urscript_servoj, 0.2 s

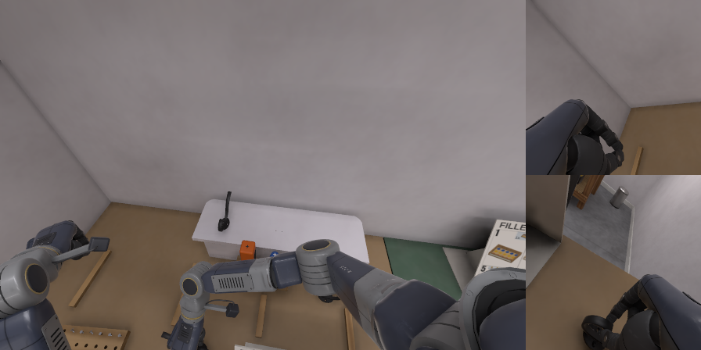R joints -16 42 -83 51 87 -63 -94, 239 145 927, 0 0 -100, -86 50 0, 2, tips 15 34 124, 16 56 126, 7 45 63, -10 42 56, -22 42 51. L joints 65 8 -43 128 6 -82 2, 436 344 1216, 24 9 -97, -91 -33 -26, 0, tips 15 -40 123, 18 -52 125, 7 -43 68, -10 -41 61, -21 -40 55. Torso joints 845. Base. Camera 113 -14 1708, 69 -14 -71, -20 -98 0
servoj([-0.2783, 0.7338, -1.4427, 0.8976, 1.5218, -1.1054, -1.6436]) # right
rq_move(249) # right
set_thumb([0.015, 0.034, 0.124]) # right
set_index([0.016, 0.056, 0.126]) # right
set_middle([0.007, 0.045, 0.063]) # right
set_ring([-0.010, 0.042, 0.056]) # right
set_little([-0.022, 0.042, 0.051]) # right
servoj([1.1390, 0.1468, -0.7458, 2.2288, 0.1013, -1.4249, 0.0340]) # left
rq_move(255) # left
set_thumb([0.015, -0.040, 0.123]) # left
set_index([0.018, -0.052, 0.125]) # left
set_middle([0.007, -0.043, 0.068]) # left
set_ring([-0.010, -0.041, 0.061]) # left
set_little([-0.021, -0.040, 0.055]) # left
set_torso([0.845])
set_base([0.000, 0.000, 0.0000])

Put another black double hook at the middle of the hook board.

servoj([-0.2491, 0.7431, -1.4502, 0.9506, 1.5054, -1.1257, -1.6063]) # right
rq_move(255) # right
set_thumb([0.017, 0.048, 0.119]) # right
set_index([0.019, 0.042, 0.121]) # right
set_ring([-0.011, 0.043, 0.056]) # right
set_little([-0.021, 0.041, 0.051]) # right
set_thumb([0.015, -0.043, 0.122]) # left
set_index([0.018, -0.048, 0.124]) # left
set_ring([-0.011, -0.041, 0.061]) # left
set_little([-0.020, -0.039, 0.056]) # left
set_base([0.000, 0.000, 0.0001])
